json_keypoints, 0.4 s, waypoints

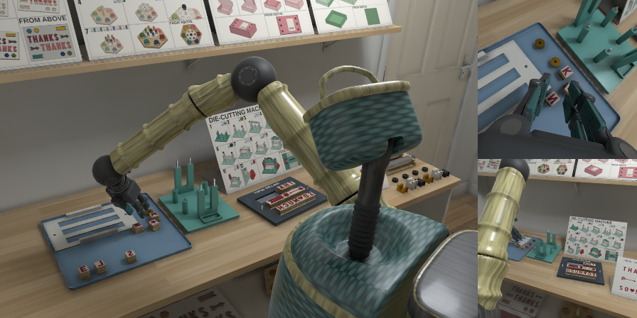R 835 -82 91, 18 -50 -85, -94 -34 0, 35. Camera -225 672 914, 58 -68 -45, -75 -66 3
{"arm": {"points": [813.7, -21.5, 192.9, 860.7, -72.3, 91.2, 809.5, -91.0, 91.5]}}

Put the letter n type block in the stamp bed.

{"arm": {"points": [790.5, -36.4, 193.4, 856.0, -58.9, 91.6, 819.3, -99.3, 91.6]}}
